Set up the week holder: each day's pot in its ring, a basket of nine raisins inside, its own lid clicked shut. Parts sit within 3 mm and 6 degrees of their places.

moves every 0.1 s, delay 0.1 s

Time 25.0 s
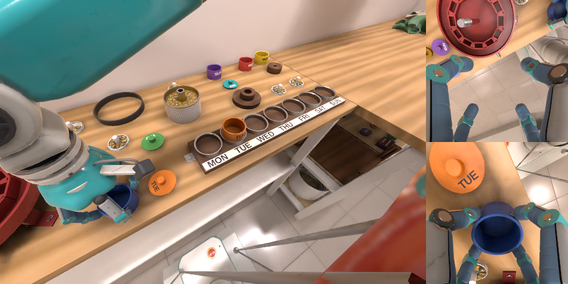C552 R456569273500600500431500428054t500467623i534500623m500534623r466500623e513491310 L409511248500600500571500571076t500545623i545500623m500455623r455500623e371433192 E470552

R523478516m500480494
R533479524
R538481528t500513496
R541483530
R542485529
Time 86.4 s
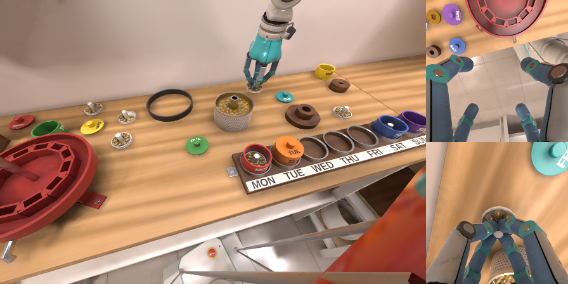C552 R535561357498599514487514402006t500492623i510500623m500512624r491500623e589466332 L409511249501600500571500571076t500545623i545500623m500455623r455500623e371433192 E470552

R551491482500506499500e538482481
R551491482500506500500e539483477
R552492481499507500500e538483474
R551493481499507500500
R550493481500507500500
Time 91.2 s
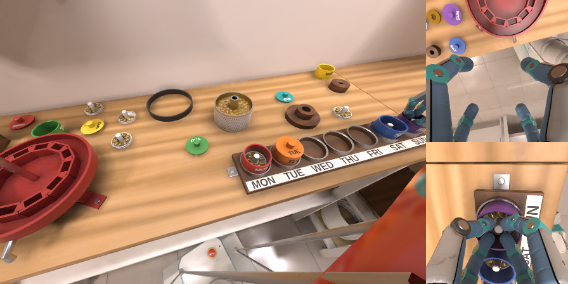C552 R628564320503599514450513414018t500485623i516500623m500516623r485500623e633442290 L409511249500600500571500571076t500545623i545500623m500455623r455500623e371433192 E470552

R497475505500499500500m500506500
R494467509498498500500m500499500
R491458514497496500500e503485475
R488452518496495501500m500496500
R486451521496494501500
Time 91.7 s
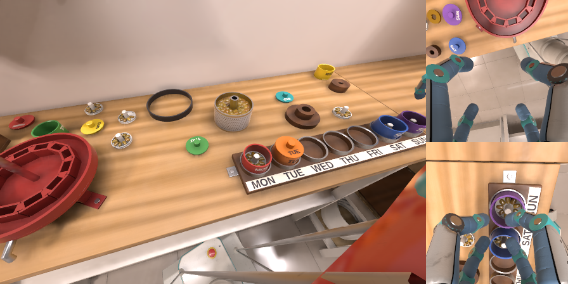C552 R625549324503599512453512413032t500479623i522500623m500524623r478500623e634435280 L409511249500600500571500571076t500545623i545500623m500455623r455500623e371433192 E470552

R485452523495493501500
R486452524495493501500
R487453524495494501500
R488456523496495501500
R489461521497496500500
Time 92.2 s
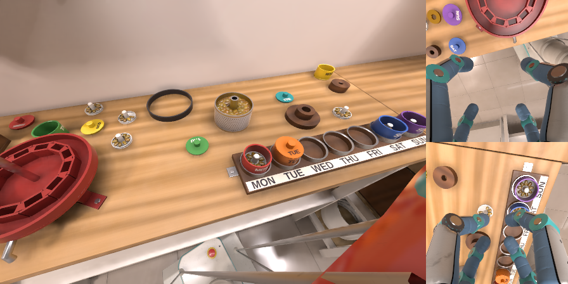C552 R618524336500600504463503407030t500478623i522500623m500522623r478500623e634432275 L409511249500600500571500571076t500545623i545500623m500455623r455500623e371433193 E470552

R492473516498498500500
R495484511
R498493505
hold
hold
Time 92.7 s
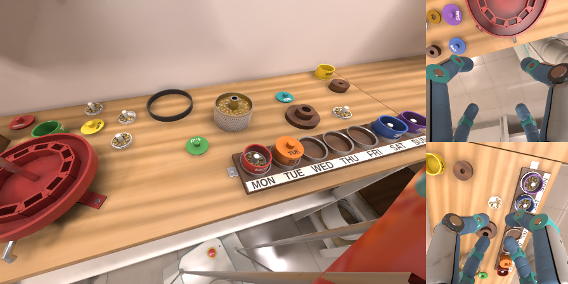C552 R614511344500600500466500406030t500478623i522500623m500521623r478500623e634433278 L409511249500600500571500571076t500545623i545500623m500455623r455500623e371433192 E470552

hold
hold
hold
R501499499
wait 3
B502500505
B509500517
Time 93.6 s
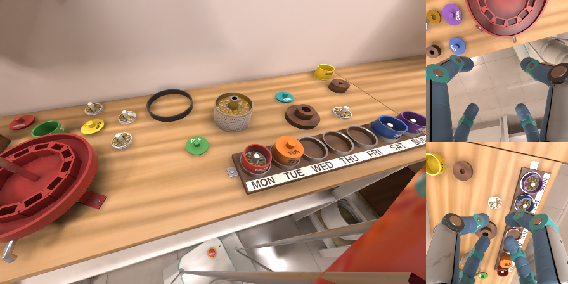C552 R614512344500600501466500406030t500478623i522500623m500521623r478500623e634433278 L409511249500600500571500571076t500545623i545500623m500455623r455500623e371433192 E470552

B515501532
R497500503 L498500501 B516501536
B511500527
R502499499
R505498495 L503497497
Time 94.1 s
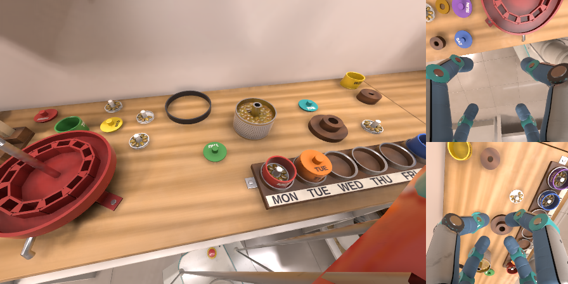C552 R614512344500600500466500406030t500478623i522500623m500521623r478500623e635433277 L409511248501600500571500571076t500545623i545500623m500455623r455500623e371433191 E470552

hold
hold
hold
hold
hold
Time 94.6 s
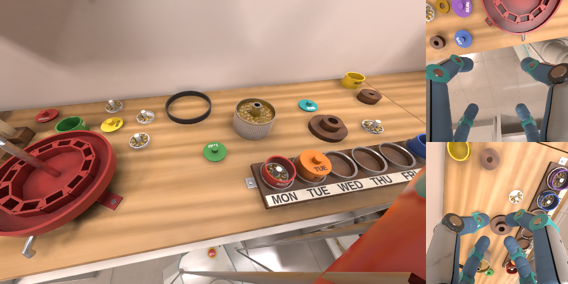C552 R614512344500600500466500406030t500478623i522500623m500521623r478500623e634433278 L409511248501600500571500571076t500545623i545500623m500455623r455500623e371433192 E470552

hold
hold
hold
R500500500 L500500500 B500500500
R501505499e498503501 L501504499e497515499
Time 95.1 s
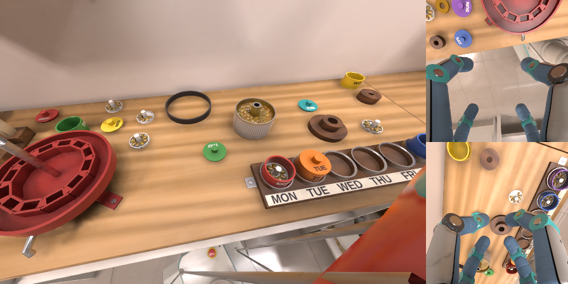C552 R614512344500600500466500406030t500478623i522500623m500521623r478500623e634433278 L409511248500600500571500571076t500545623i545500623m500455623r455500623e371433192 E470552

R501511499e497508501 L501511499e495528498
R500517500e497514501 L500518499e494535497
R499521500e498517502 L499522500e495536499
R500525499e498518503 L500525500e495536500
R500524499e498517503 L501524500e496534500
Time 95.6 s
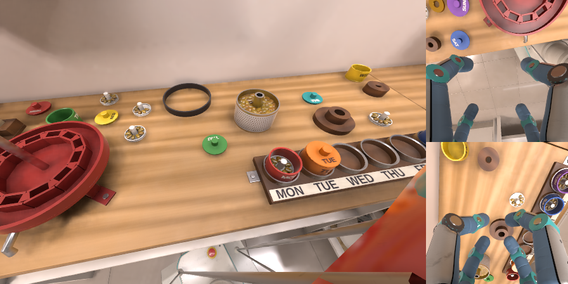C552 R614513344500600500466500406030t500478623i522500623m500521623r478500623e633430279 L409512248500600500571500571076t500545623i545500623m500455623r455500623e369438192 E470552

R500520500e498517502 L501520500e497529499
R500518500e498518501 L500518499e498527499
R501519500e498519500 L500519499e498528499
R501521499e498520501 L500521499e498531499
R500521499e499520501 L500521500e498530500
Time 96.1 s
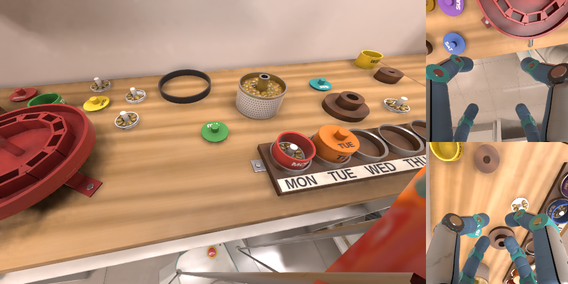C552 R614513344500600500466500406030t500478623i522500623m500521623r478500623e632429280 L409513248500600500571500571076t500545623i545500623m500455623r455500623e367443192 E470552

R500518500e499519501 L500519500e498527500
R500517500e498518501 L501517500e498526500
R501519499e498518501 L501519499e498528500
R500520499e498518501 L500519500e498529500
R500519500e498518501 L500519500e498529500
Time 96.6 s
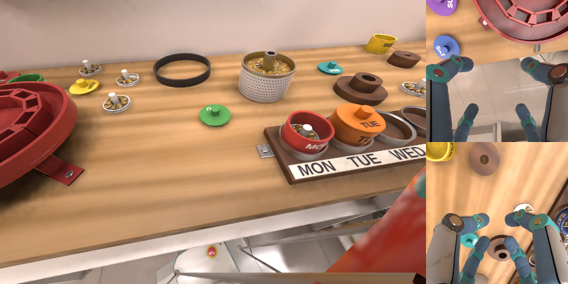C552 R614513344500600500466500406030t500478623i522500623m500521623r478500623e631428280 L409513248500600500571500571076t500545623i545500623m500455623r455500623e366448192 E470552

R500518500e498518501 L500519500e498530500
R501516499e498517500 L501516499e498529499
R500511499e498515498 L500511499e498526499
R500505499 Le499517500
L500500500
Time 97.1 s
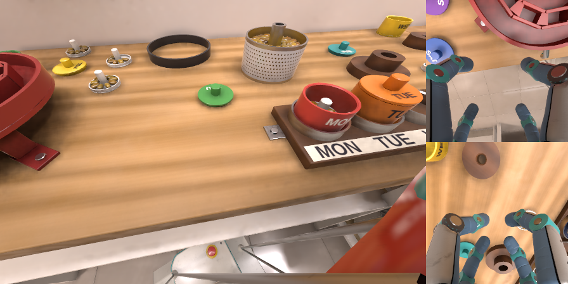C552 R614511344500600500466500406030t500478623i522500623m500521623r478500623e630426280 L409511248500600500571500571076t500545623i545500623m500455623r455500623e365452191 E470552

hold
hold
hold
R500499500 L496502505500499500500
L491504512500497500500
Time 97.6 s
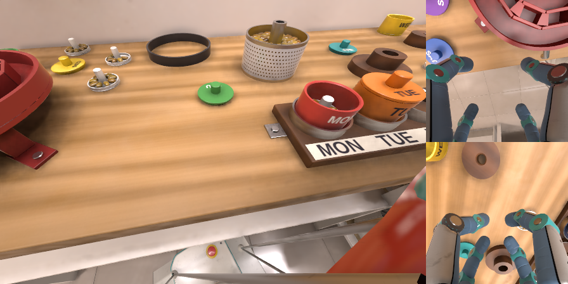C552 R614511343500600501466500406030t500478623i522500623m500521623r478500623e630427279 L409510248500600500571500571076t500545623i545500623m500455623r455500623e365454191 E470552

L484506523500494500500
L479507533500491500500
L478503539500491500500
L479498541500493500500
L479497539501502500500
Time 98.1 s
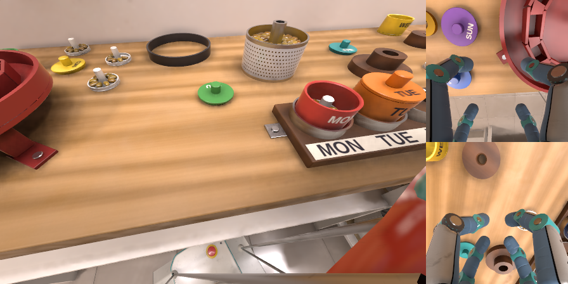C552 R614511344500600501466500406030t500478623i522500623m500521623r478500623e630427279 L399513264501600500561500579076t500545623i545500623m500455623r455500623e365458199 E470552

L480501537501511501500
L485508536501515501500
L491512536501515500500
L494513540500508500500
L496511546500498501500
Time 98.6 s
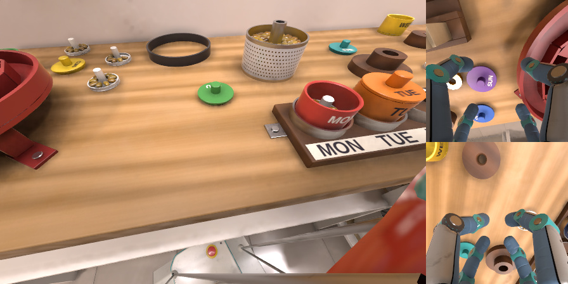C552 R614511344500600501466500406030t500478623i522500623m500521623r478500623e630427279 L391517285501600500575499566076t500545623i545500623m500455623r455500623e368463214 E470552

L501508548500490501500
L507505547501486500500
L518505544501487500500
L528504539501490501500
L533502531500493501500
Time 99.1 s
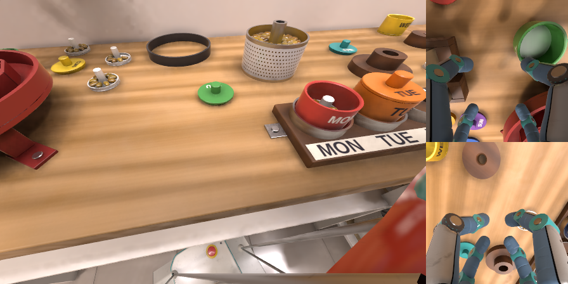C552 R614511344500600501466500406030t500478623i522500623m500521623r478500623e630427279 L396521309501600500562500578076t500545623i545500623m500455623r456500623e380467236 E470552

L532500524500496500500
L524498515501498500500
L515497508
L507497503
hold
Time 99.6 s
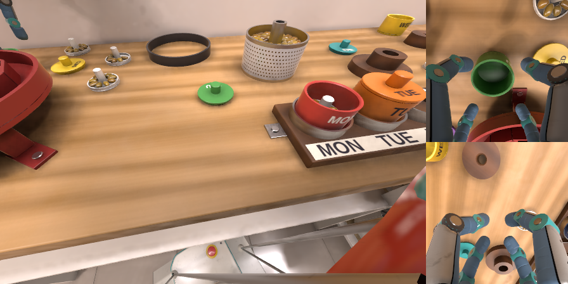C552 R614511344500600501466500406030t500478623i522500623m500521623r478500623e630427279 L408521319500600500558500582076t500545623i545500623m500455623r456500623e391467249 E470552

hold
hold
L495500500
L492502501
L494509500
L498516500
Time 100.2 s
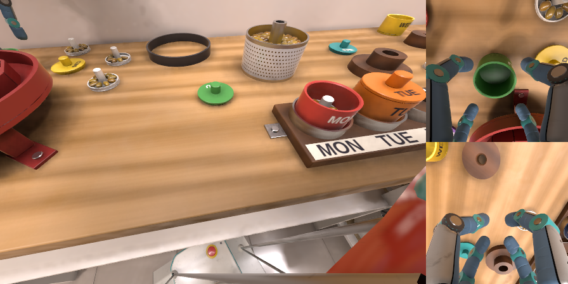C552 R614511344500600501466500406030t500478623i522500623m500521623r478500623e630427279 L406522320500600500558500582076t500545623i545500623m500455623r456500623e391467249 E470552

L500515499
L501510499
L500504499
hold
hold
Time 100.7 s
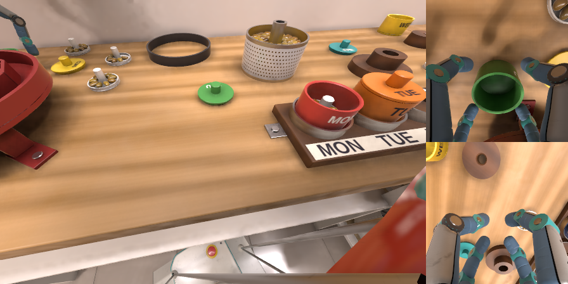C552 R614511344500600501466500406030t500478623i522500623m500521623r478500623e630427279 L406528320500600500558500582076t500545623i545500623m500455623r456500623e391471249 E470552

hold
L501499500t500496500i496500500m500504500r504500500
Lt500495500i495500500m500505500r505500500
Lt500495500i495500500m500505500r505500500
Lt500495500i495500500m500505500r505500500
Lt500495500i495500500m500505500r505500500
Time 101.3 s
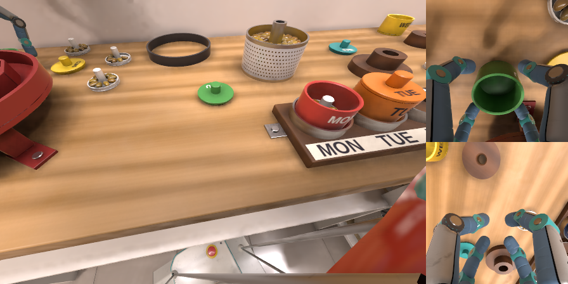C552 R614511344500600501466500406030t500478623i522500623m500521623r478500623e630427279 L406529320500600500558500582068t500540623i541500623m500459623r459500623e391471249 E470552

Lt500495500i495500500m500505500r505500500
Lt500495500i495500500m500505500r505500500
Lt500495500i495500500m500505500r505500500
Lt500495500i495500500m500505500r505500500
L500497499t500498499i496500499m500504499r504500499
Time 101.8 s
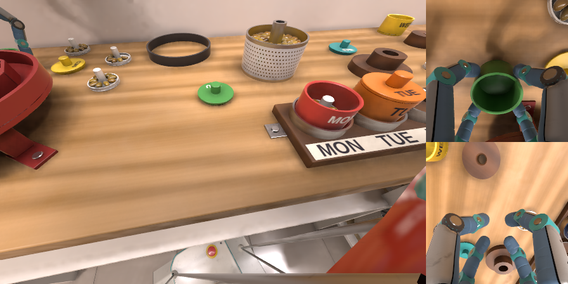C552 R614511344500600501466500406030t500478623i522500623m500521623r478500623e630427279 L406529320500600500558500582055t500534623i534500623m500465624r466500623e392471249 E470552

L500494499t500493498i489500497m500512497r511500497
L501490500t500487496i481500494m500519494r519500494
L501486500t500485495i479500492m500521492r521500492
L500484500i480500493m500521493
L500486499499500500500r520500493
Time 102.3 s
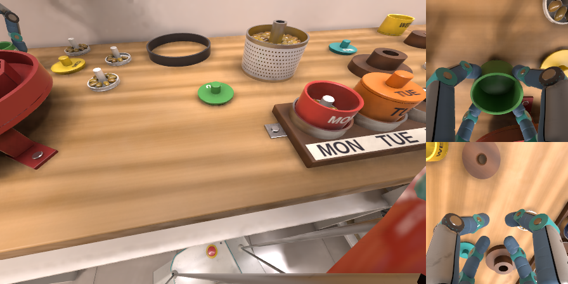C552 R614511344500600501466500406030t500478623i522500623m500521623r478500623e630427279 L406524320500600500558500582052t500532623i533500623m500467623r467500623e391468249 E470552

L501489499
L501493500
hold
hold
hold
